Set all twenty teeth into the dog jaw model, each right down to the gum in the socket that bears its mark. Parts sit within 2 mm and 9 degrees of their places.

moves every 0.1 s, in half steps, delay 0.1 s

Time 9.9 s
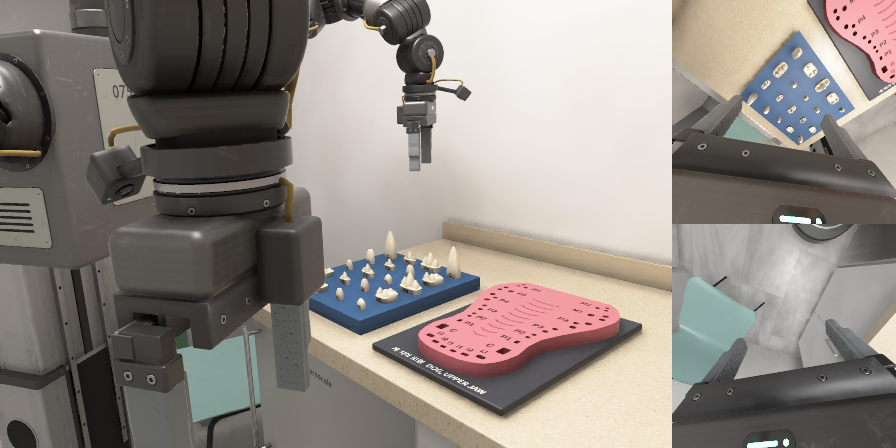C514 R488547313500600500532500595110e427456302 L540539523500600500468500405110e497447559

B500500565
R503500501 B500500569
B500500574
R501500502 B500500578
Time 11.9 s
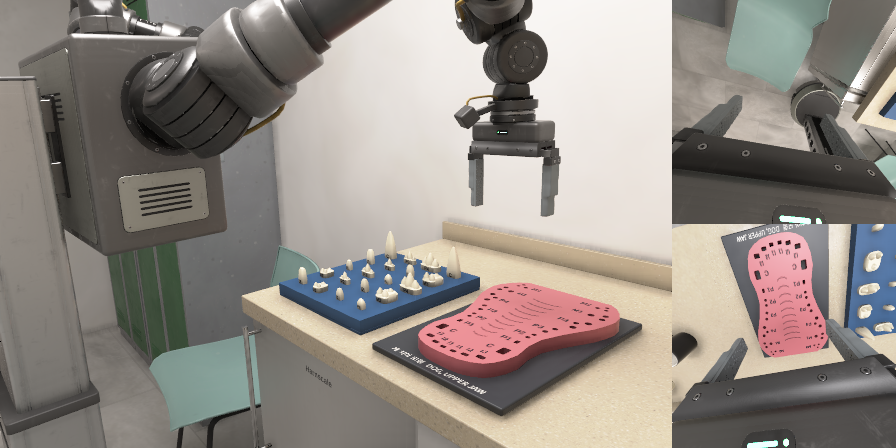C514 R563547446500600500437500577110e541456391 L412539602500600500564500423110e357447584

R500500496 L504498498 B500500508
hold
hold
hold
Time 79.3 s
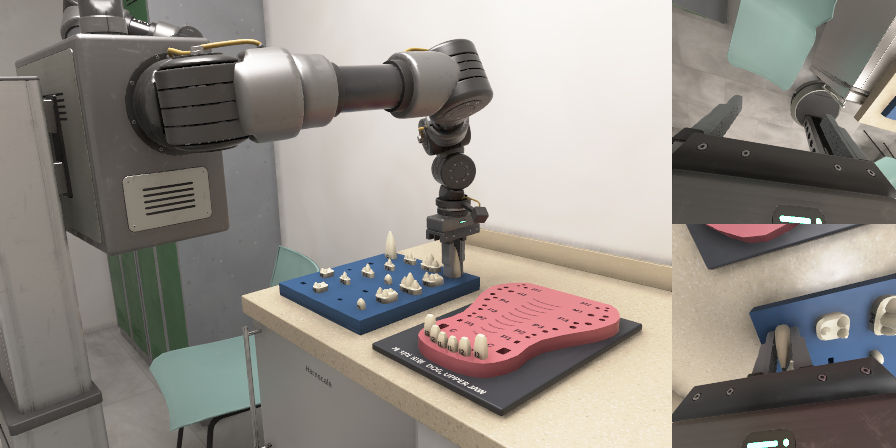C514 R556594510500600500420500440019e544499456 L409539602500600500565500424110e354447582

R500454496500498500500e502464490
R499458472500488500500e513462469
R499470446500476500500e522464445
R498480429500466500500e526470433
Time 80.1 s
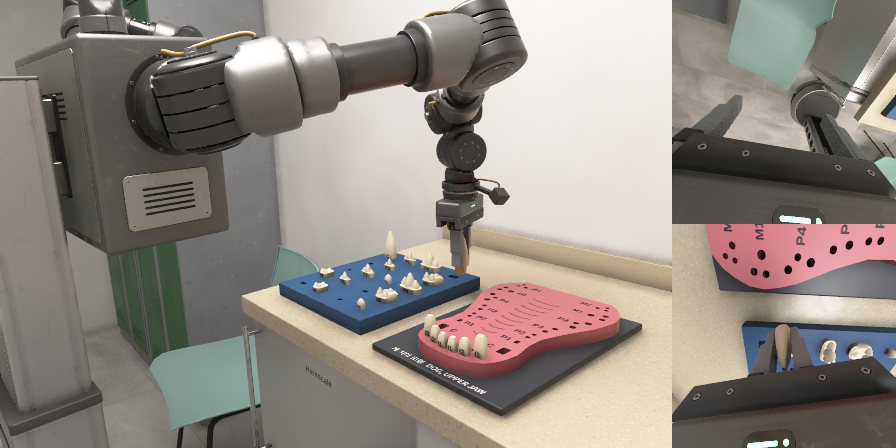C514 R556584492500600500442500418019e550487439 L410539602500600500565500424110e354447582

R497490427500462500500
R499492425500462500500
R500494424498462501500
R499494426498462501500
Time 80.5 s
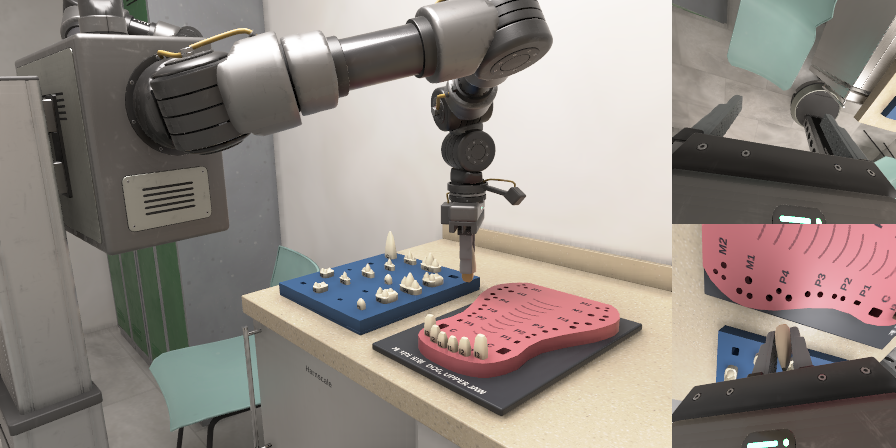C514 R556582475500600500469501405019e553483421 L409539602500600500565500424110e354447582

R497494427500462500500
R497494427500462500500e503508420
R499494425500462500500
R499498425500462500500
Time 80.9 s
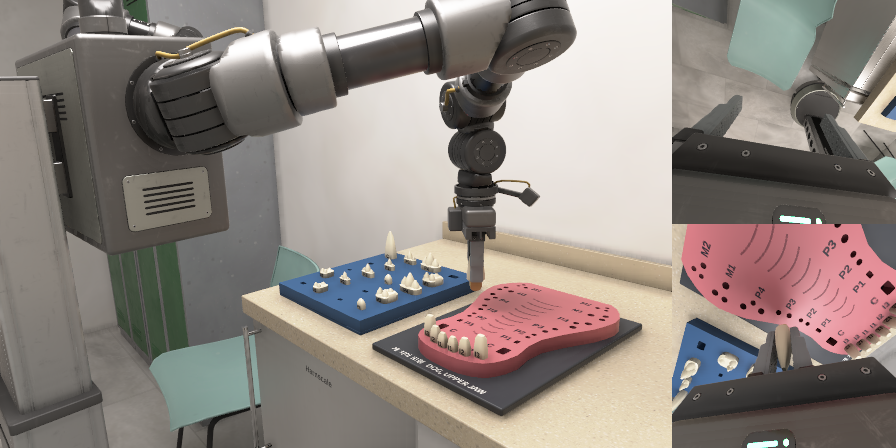C514 R555581462500600500492500400019e554483410 L409539602500600500565500424110e354447582

R499498425498462501500
R499498426498462501500
R499500426500462500500
R497502427500462500500
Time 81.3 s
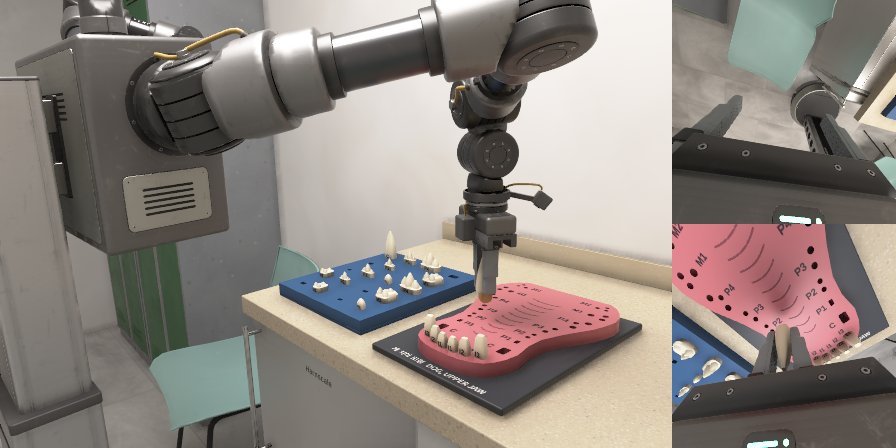C514 R555580445500600500523500403019e552485390 L409539602500600500565500424110e354447582

R497504427500462500500
R499508426500462500500
R499512426500462500500
R498516438498464501500e481528439
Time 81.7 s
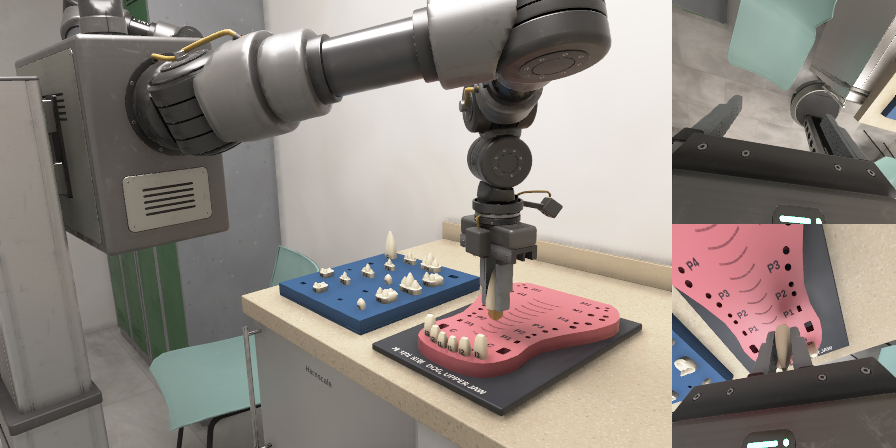C514 R555582432500600501545501411019e549487379 L409539602500600500565500424110e354447582

R498520449497470499500e484528452
R499522468500482500500e489520474
R499518483500492500500
R500512494
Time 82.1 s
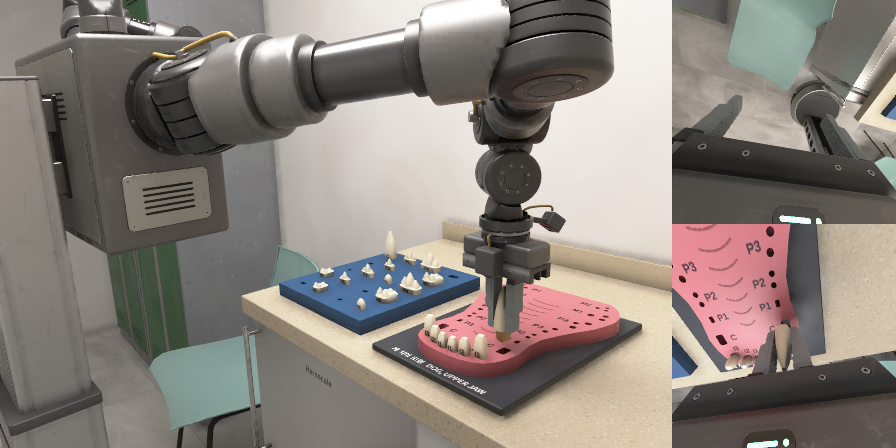C514 R555586423500600500560500420019e546491369 L409539602500600500565500424110e354447582

hold
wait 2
R500502500
R500504500
R497512499
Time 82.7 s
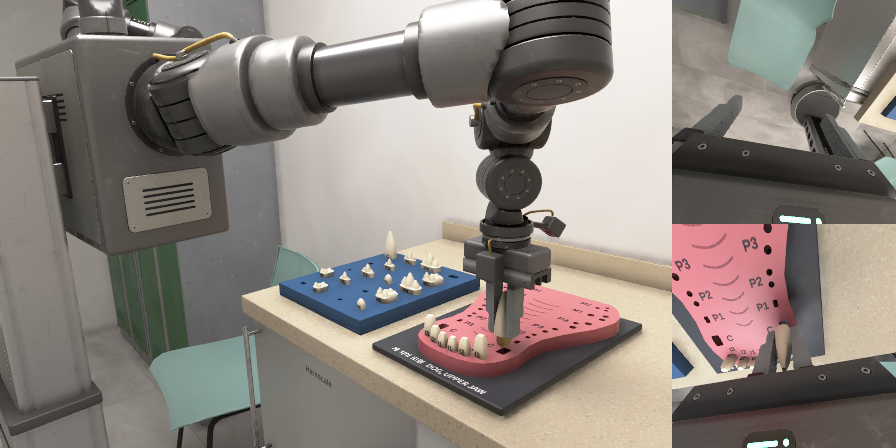C514 R555587423500600500560500420019e546492369 L409539602500600500565500424110e354447582

R497518499
R500522500e503522501
R502522499
R500522500
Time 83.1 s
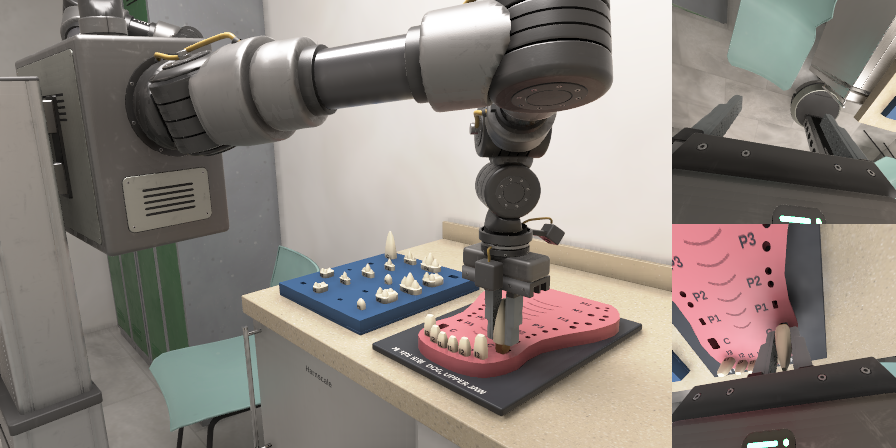C514 R555590423500600500560500420019e546494369 L409539602500600500565500424110e354447582

R500518500
R500510500
hold
hold
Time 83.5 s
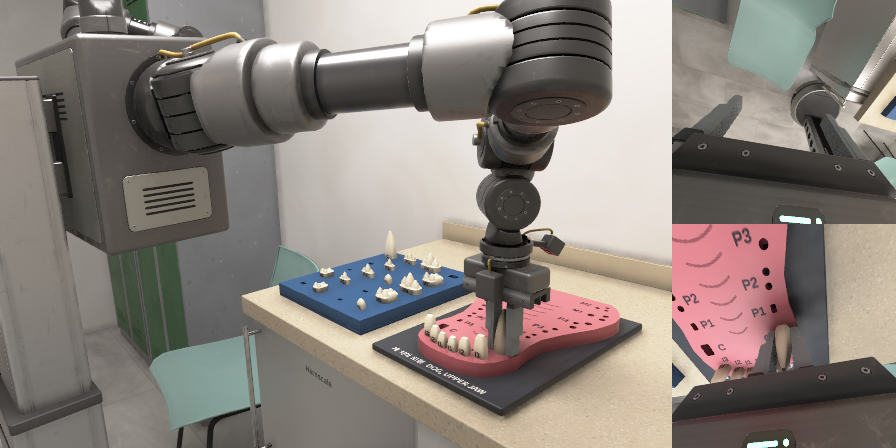C514 R555593422500600500560500420019e546497369 L409539602500600500565500424110e354447582

hold
R500502500500500500510
hold
hold
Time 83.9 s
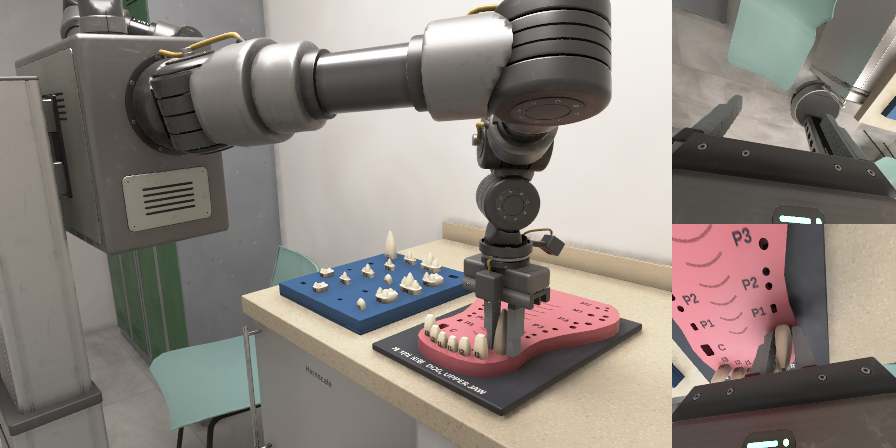C514 R555594423500600500560500420028e546497369 L409539602500600500565500424110e354447582

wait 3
R500488500
R500476500
R500458500
R498446501
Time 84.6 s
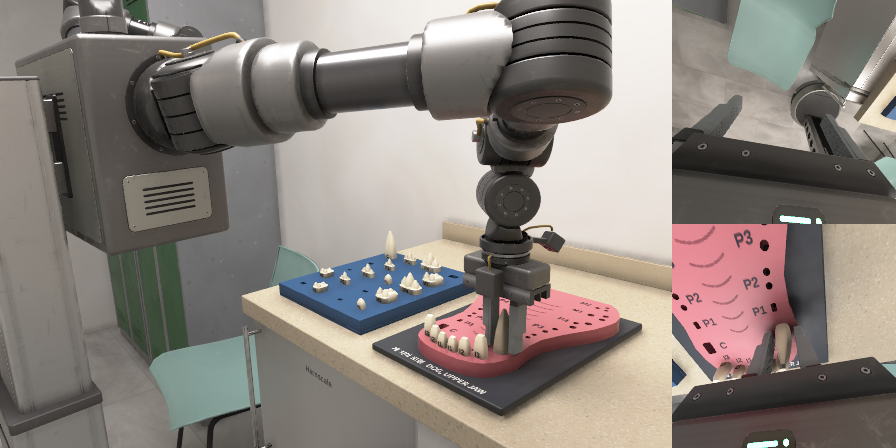C514 R555591423500600500560500420029e546496369 L410539602500600500565500424110e354447582

R498434501
R500428504500498500500
R494442526500488500500
R488458555500476500500e518464549
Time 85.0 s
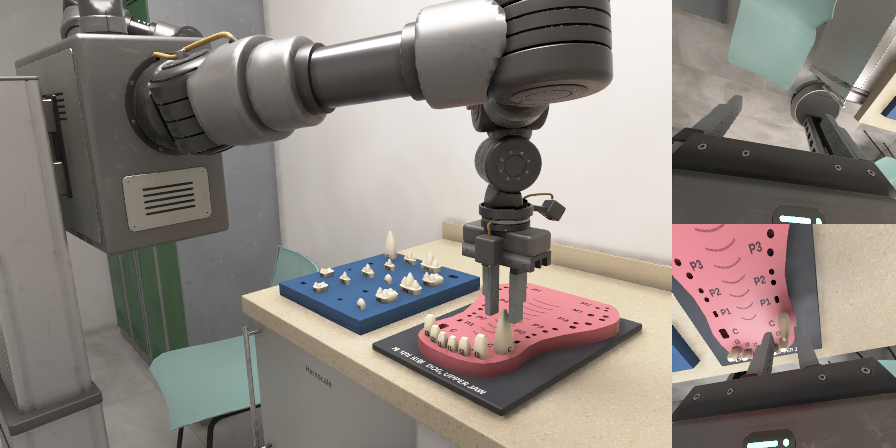C514 R555577423500600501561500421029e545491367 L409539602500600500565500424110e354447582

R482474581498468501500
R480480602498466501505
R476488612500466500500
R476490612500466500500
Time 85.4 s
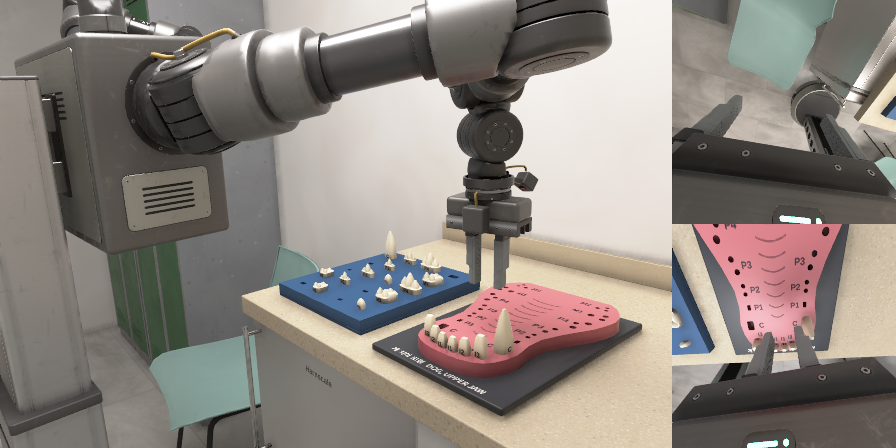C514 R552572437500600500575500434032e549485380 L409539602500600500565500424110e354446583

R476490608500466500500e516476615
R476492608501464502500e509478613
R477492610502464499500e503482610
R475494610502466499500e497488610
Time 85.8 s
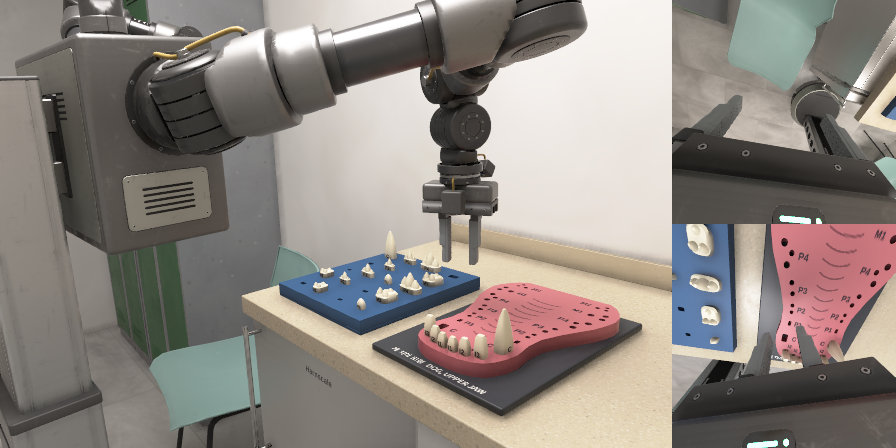C514 R547570460500600499589500454034e553480404 L409539602500600500565500424110e354447582

R476496612500466500500e492492610
R476498612501464502500e484492611
R478498612500464500500
R477498610502466499500
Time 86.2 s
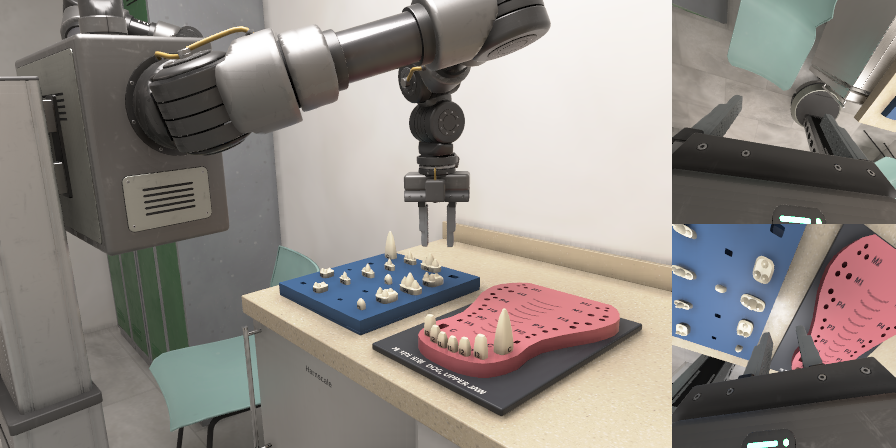C514 R541570482500600500597500477034e551478426 L409539602500600500565500424110e354447582

R476500608502466499500
R476502608500464500500
R476502612500464500500
R475502610502466499500
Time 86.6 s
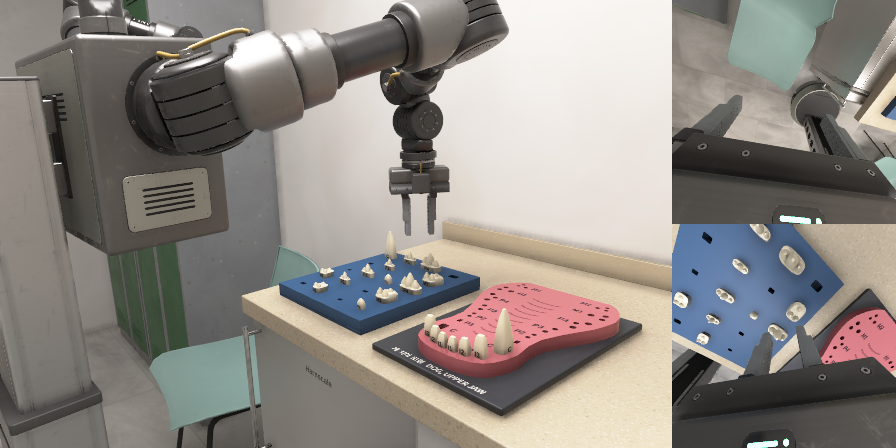C514 R537570504500600500600500501034e544478448 L409539602500600500565500424110e354447582

R475506610502466499500
R477508610502466499500
R478512607500464500500
R480514602502464499500
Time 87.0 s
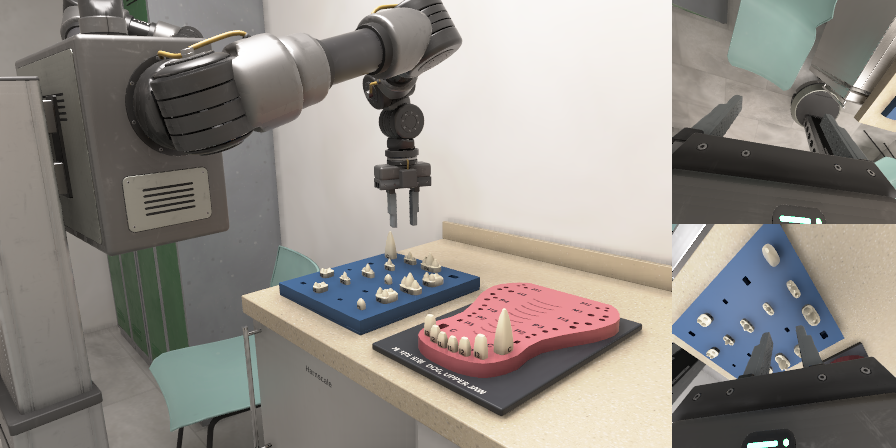C514 R531571526500600500597500525034e532480468 L409539602500600500565500424110e354447582

R482518586502466499500
R486520569502466499500
R492522547502466499500
R496522528500470500500
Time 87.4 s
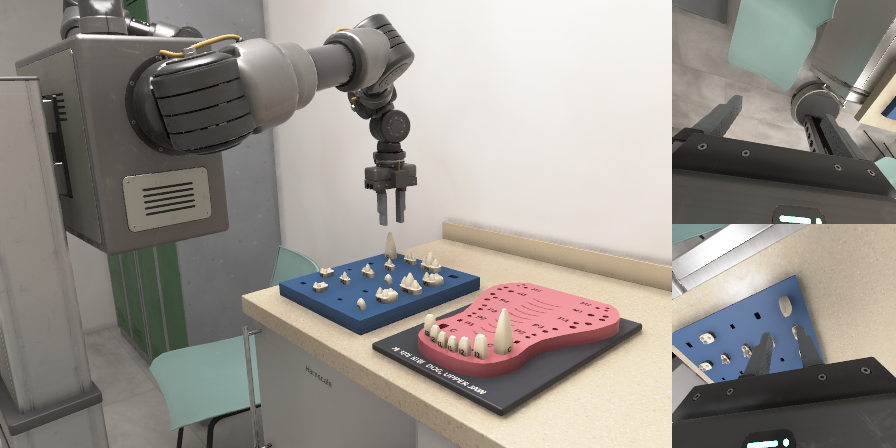C514 R527575546500600500586500551034e514487487 L409539602500600500565500424110e354447582

R498514512500482500500
R500506504
R502500499502498499500
hold
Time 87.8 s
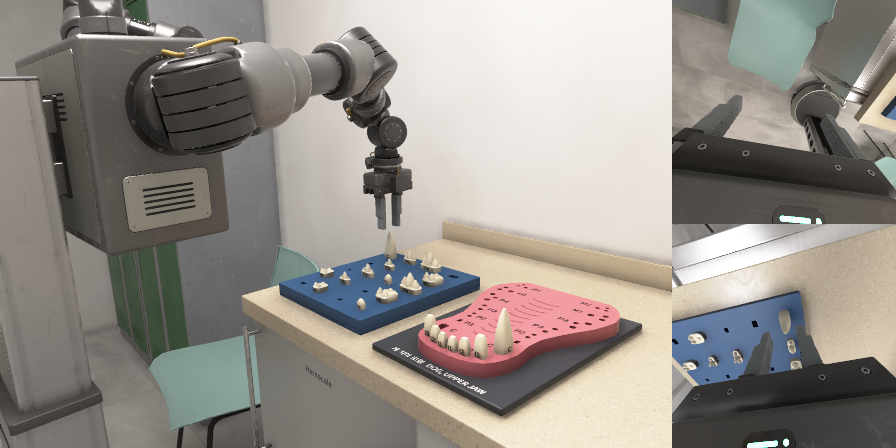C514 R527577548500600500580500560034e511489489 L409539602500600500565500424110e354447582

hold
R500500500
R500512500
R503536497
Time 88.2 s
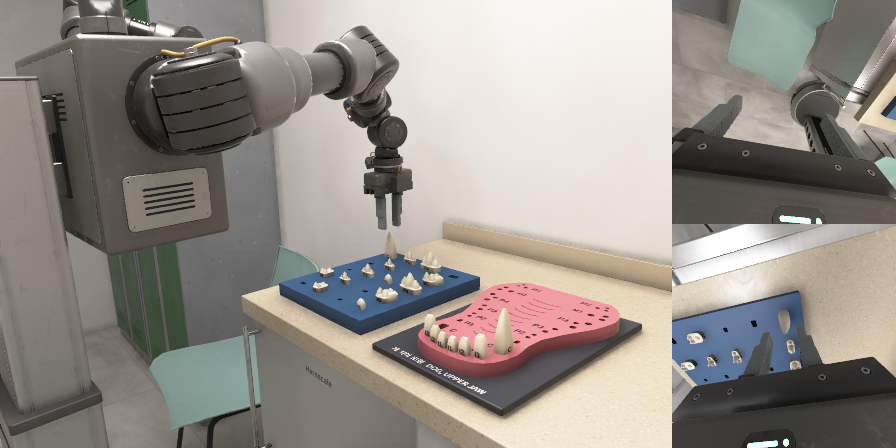C514 R527577548500600501580500560034e512489489 L409539602500600500565500424110e354447582

R505554496
R503562497
R500558500
R500552500
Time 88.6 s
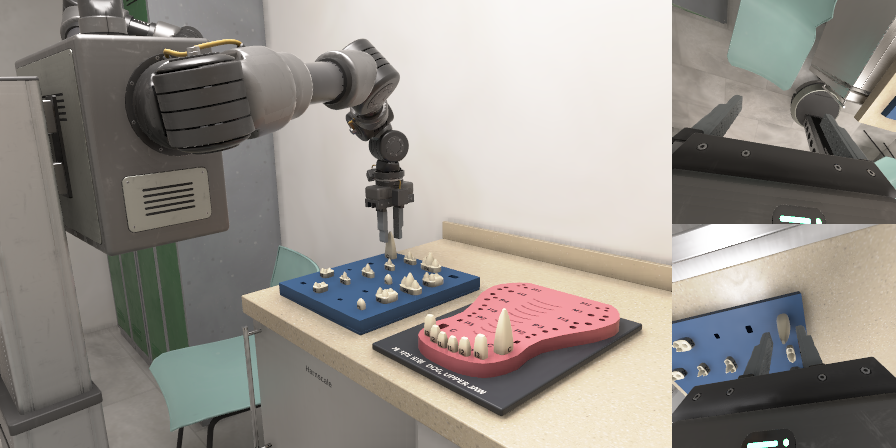C514 R527586548500600500580500560034e512495489 L409539602500600500565500424110e354447582

R500540500
R500526500
R500512500
hold
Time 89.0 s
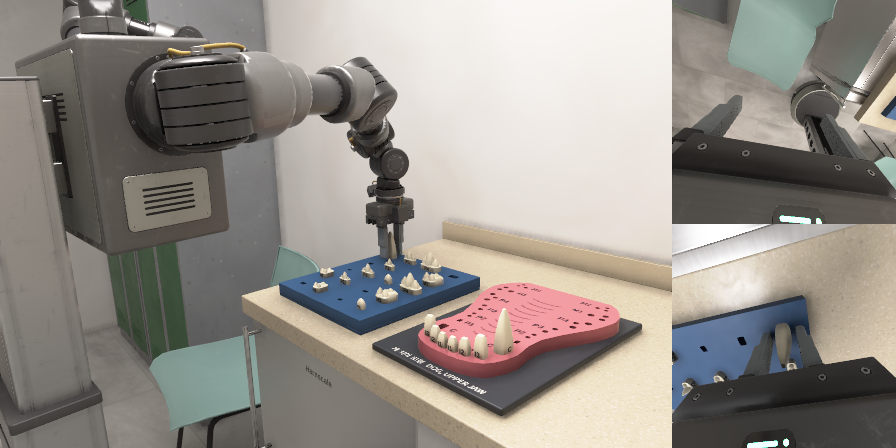C514 R527595548500600500580500560034e511502491 L409539602500600500565500424110e354447582

hold
R500500500
R500500500500500500466
hold
hold
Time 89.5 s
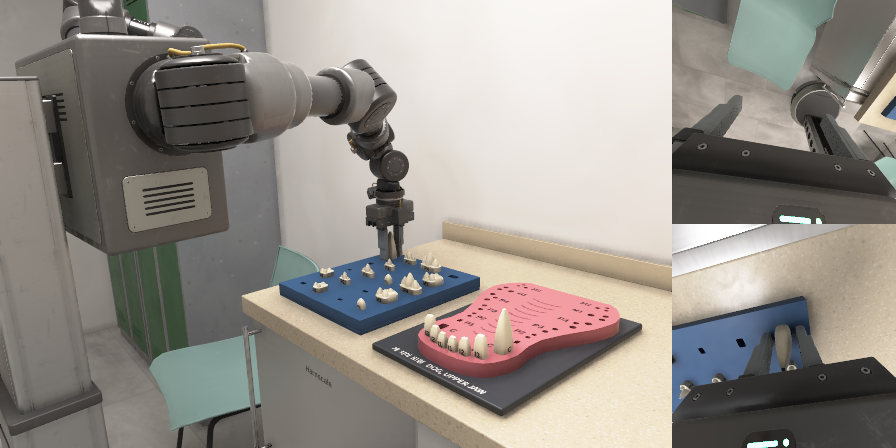C514 R527596548500600500580500560034e510502491 L409539602500600500565500424110e354447582

hold
hold
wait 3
R500490500
R500478500
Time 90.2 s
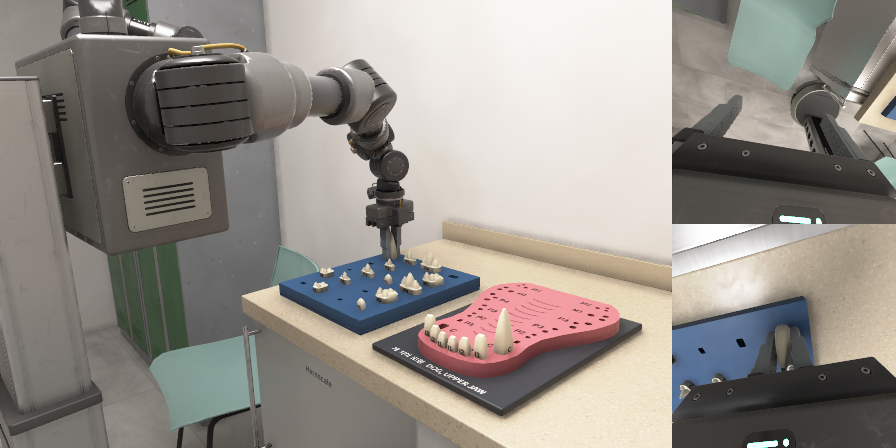C514 R527596548500600500580500560019e510502491 L409539602500600500565500424110e354447582

R500462500
R500454496500502500500
R501446482500514500500e524462479
R504446464498526501500
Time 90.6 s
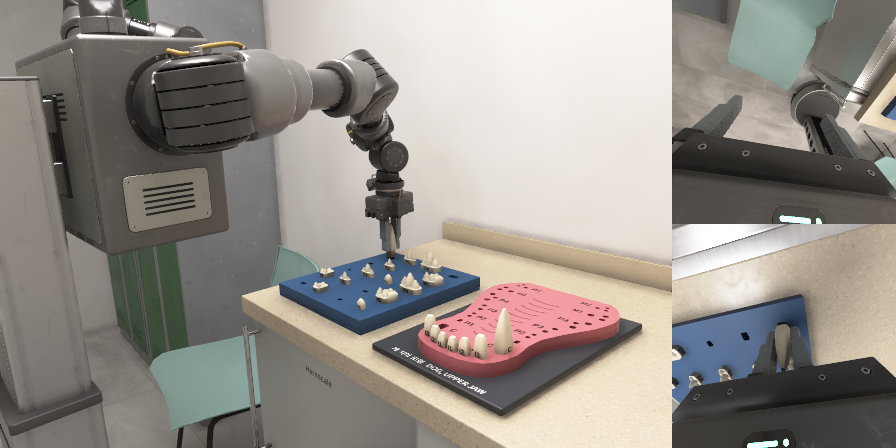C514 R527589548500600501580500560019e512497490 L409539602500600500565500424110e354447582

R507452439498532501500
R508460421500536500500
R508470410500538500500
R509478407500538500500
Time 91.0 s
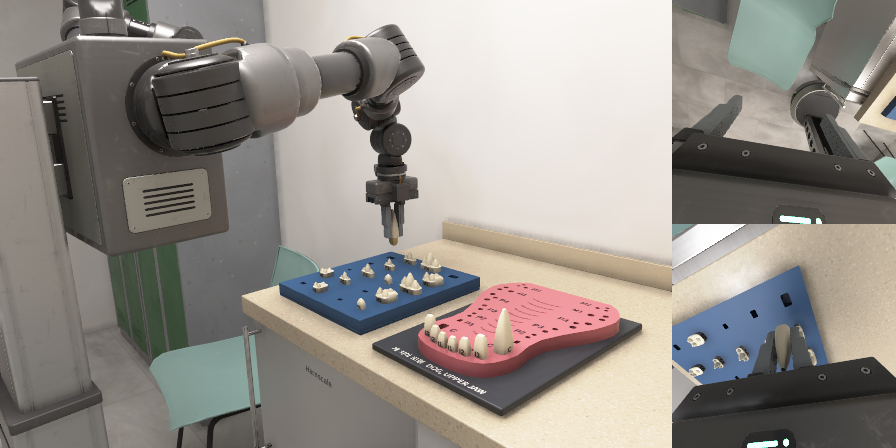C514 R528580537501600500591499542019e524489479 L409539602500600499565499424110e354447582

R508488405499538503500
R508490405499540503500
R510492405498540501500e548476419
R508496405500538500500e541478422
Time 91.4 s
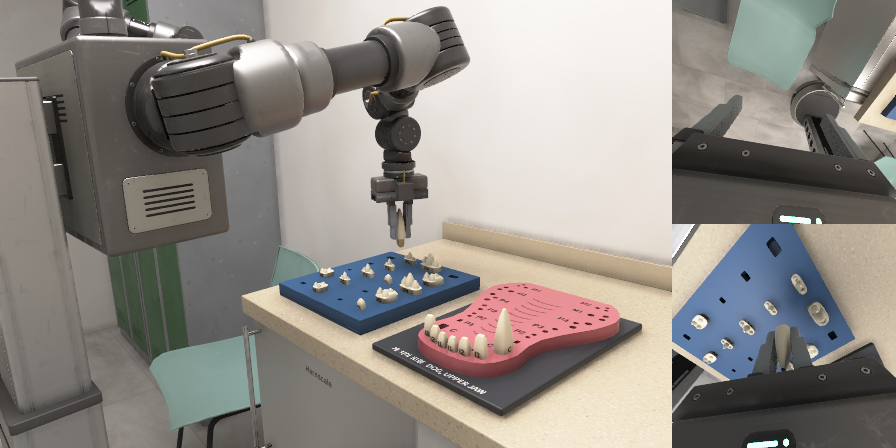C514 R530576519500600501599500516019e538486462 L409539602500600500565500424110e354447582

R507498404500538500500e539486418
R508500405498538501500
R510500407498538501500
R508504405498538501500
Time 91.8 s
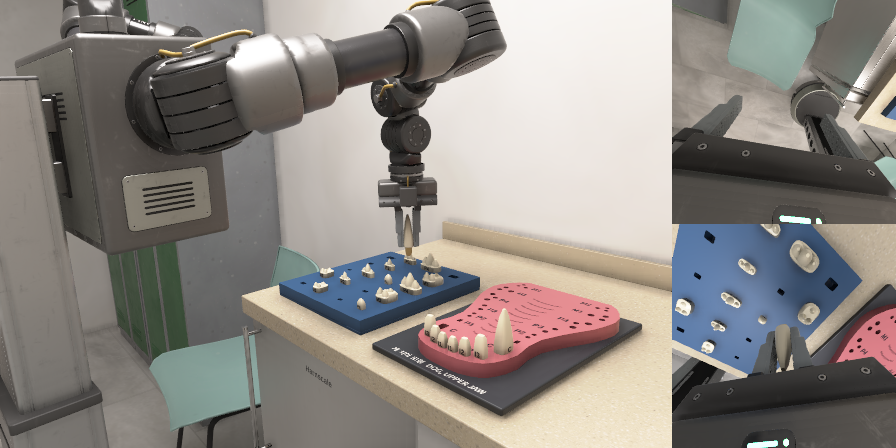C514 R532576500501600501599499490019e547483445 L409539602500600500565500424110e354447582

R509506407500538500500
R508508405500538500500
R508508405500540500500
R508510405500540500500
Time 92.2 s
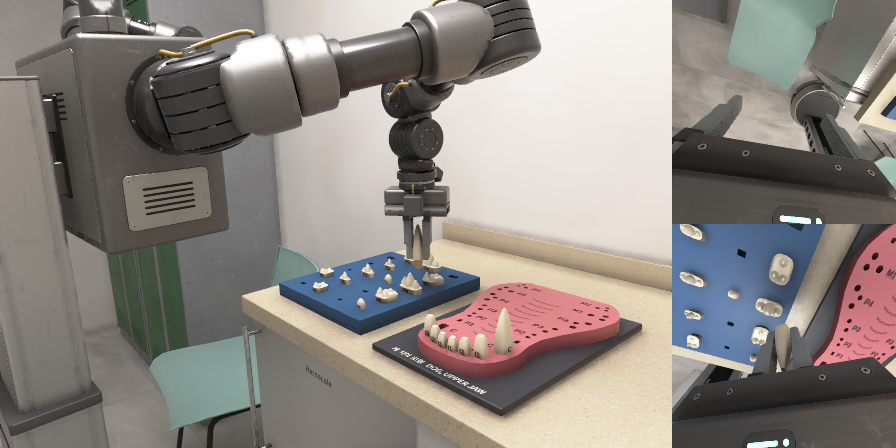C514 R534577481501600500593500464019e552484428 L409539602500600500565500424110e354447582

R509514407499538503500e508508412
R509516407499538503500
R508520410500538500500
R506524417499538498500
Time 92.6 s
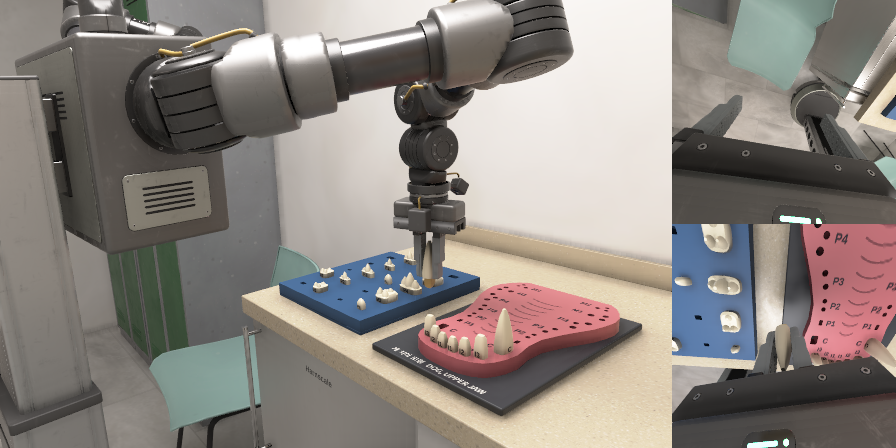C514 R536579462500600500580500440019e554487409 L409539602500600500565500424110e354446583

R505528430500536500500
R504526448500530500500
R504524468498518501500
R502518484
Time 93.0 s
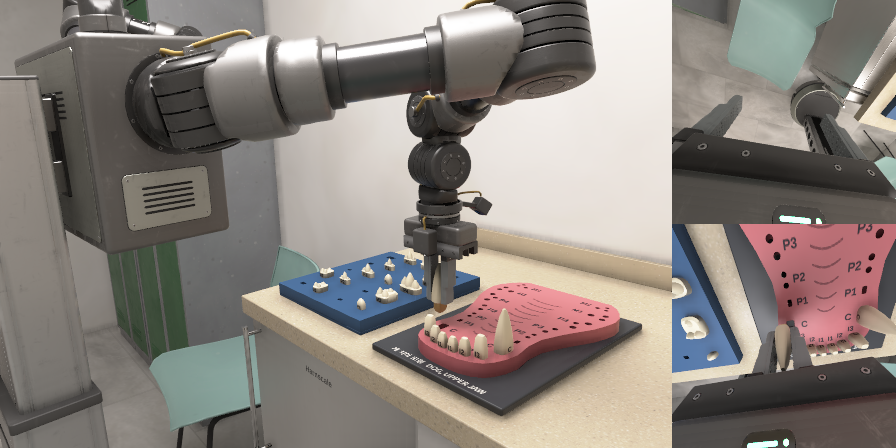C514 R537585447500600501561500421019e554492393 L409539602500600500565500424110e354446583

R500510496
R500504500
hold
hold
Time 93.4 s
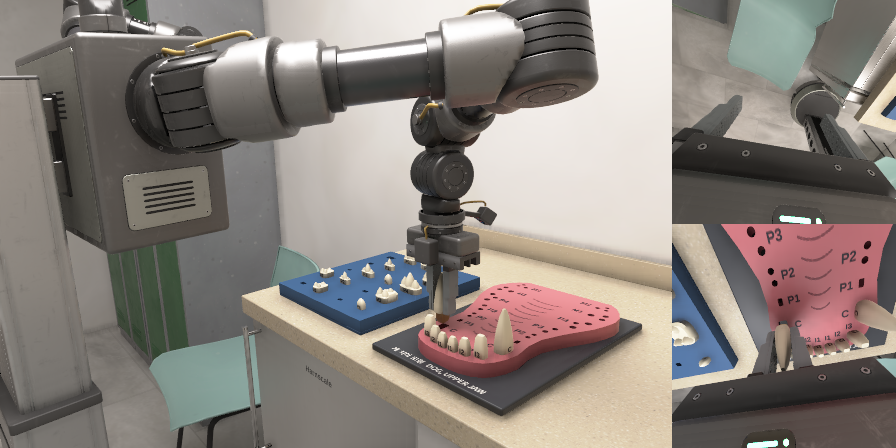C514 R538587446500600500560500420019e554493393 L409539602500600500565500424110e354446583

R500502500
R498506501
R498512501
R500516500
R500520500
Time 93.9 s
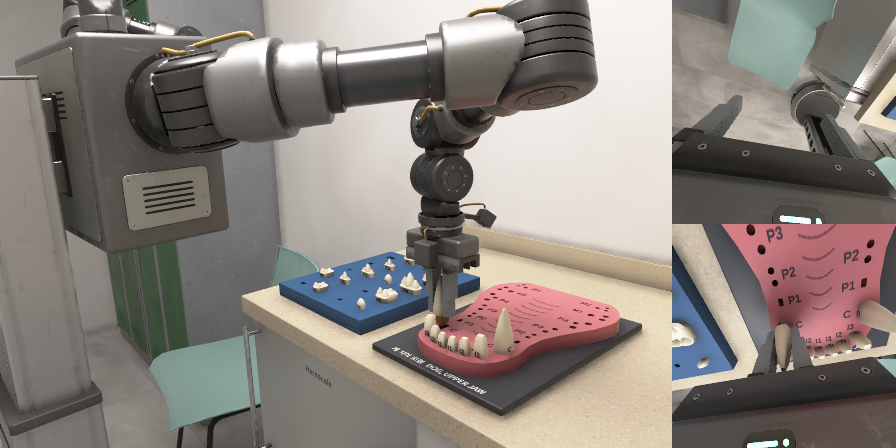C514 R537588446500600500560500420019e554494394 L409539602500600500565500424110e354446583

R500522500
R500520500
R500516500502500499500
R500510500
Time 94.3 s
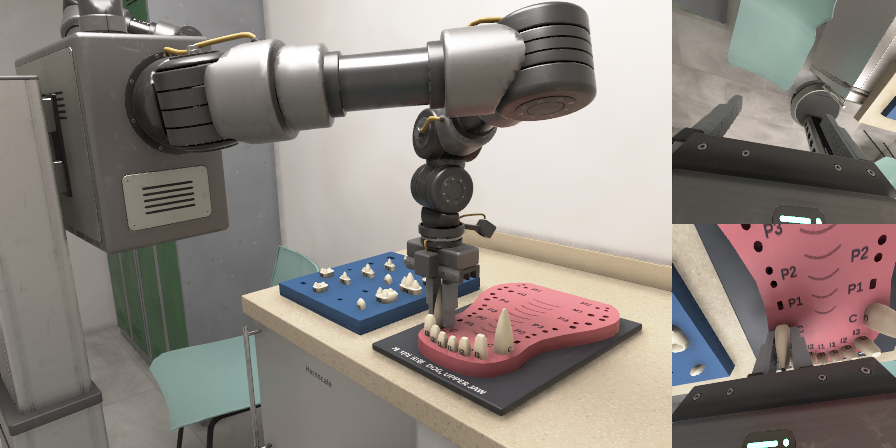C514 R537593446500600500560500420019e554497394 L409539602500600500565500424110e354446583

hold
hold
R500502500500500500510
hold
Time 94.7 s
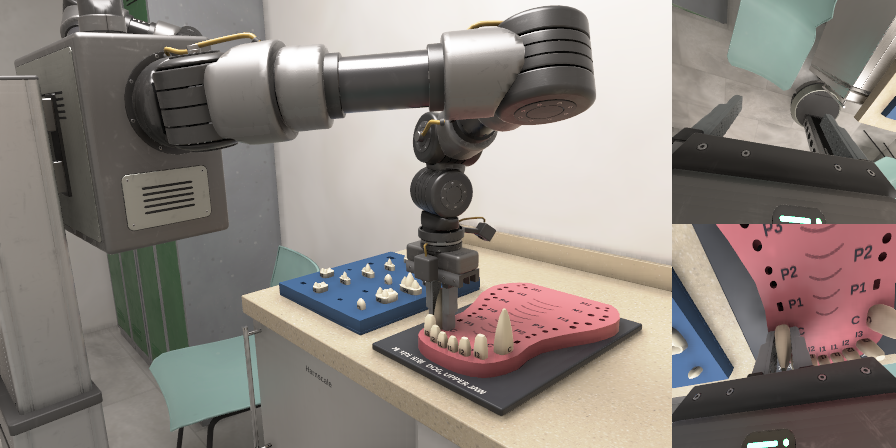C514 R537594446500600500560500420019e554498394 L409539602500600500565500424110e354446583

hold
hold
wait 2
R501490502
R500478500
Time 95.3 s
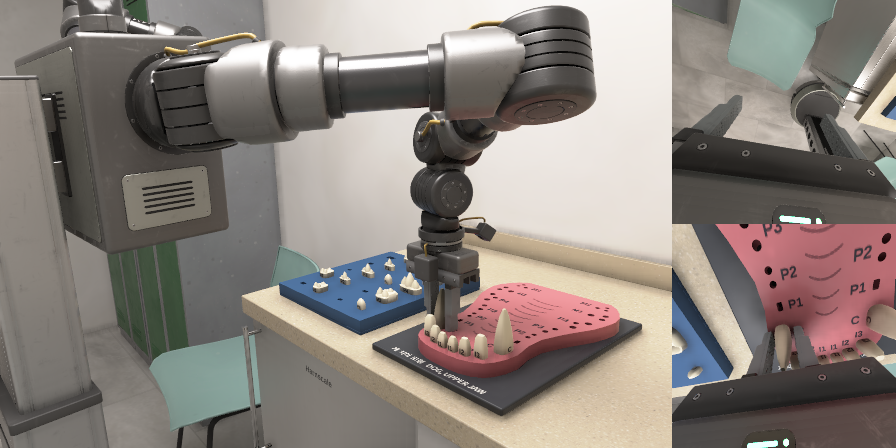C514 R537594446500600500560500420029e554498394 L409539602500600500565500424110e354446583

R500460500e497468497
R499446498
R500432500
R496428502500502500500
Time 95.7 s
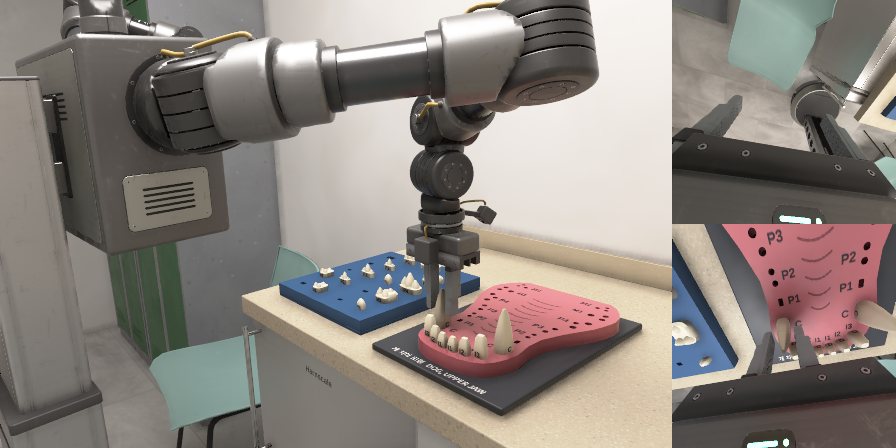C514 R538585446500600501560500420029e554493393 L409539602500600500565500424110e354447582

R491446508500512500500e494456507
R482470514498524501500e499458522
R476486521498534501500e501472539
R472492525498536501497e505482537
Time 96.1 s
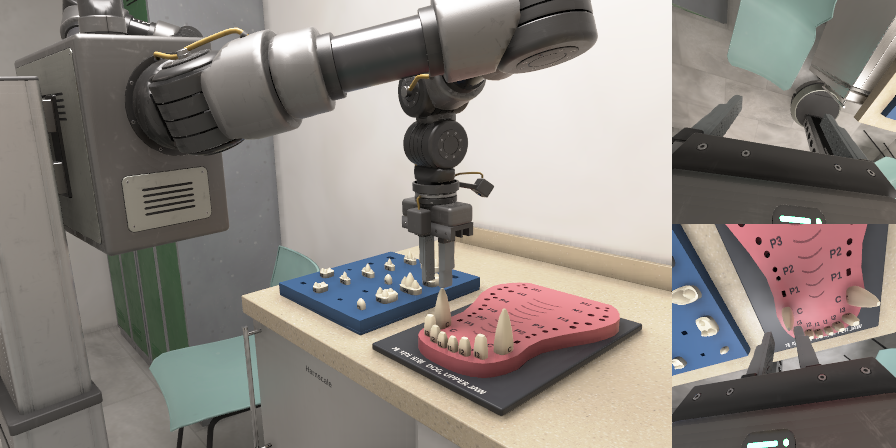C514 R535575448500600500551500414029e552484394 L409539602500600500565500424110e354447582

R472494527500538500500e504490540
R472496525500538500500e503490538
R471498523500538500500e502490540
R472500525500538500500
